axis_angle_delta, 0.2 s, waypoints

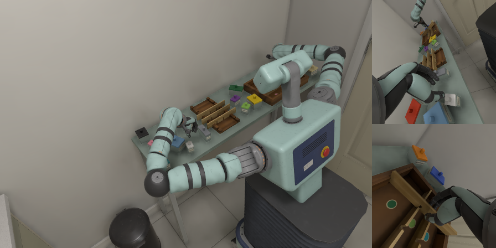R 517 -549 67, -9 2 -100, 1 -100 -2, 16, tips 13 25 104, 20 54 105, 6 53 105. L 425 235 142, 0 0 -100, -36 93 0, 26, tips 12 -20 105, 20 -59 105, 5 -58 106. Base. Camera -304 648 978, 65 -35 -68, -57 -81 -13

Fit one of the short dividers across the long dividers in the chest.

right position: 0.1 0.0 0.0; rotation: 0.04 0.15 0.99 0.5; gripper: 0.6; thumb: 0.0 0.5 0.0; index: 0.0 -0.6 0.0; middle: 0.0 -0.4 0.0
left position: 0.0 0.0 0.0; gripper: 2.5; thumb: 0.0 0.0 0.0; index: 0.0 -0.1 0.0; middle: 0.0 0.0 0.0
base: 0.0 0.0 0.0
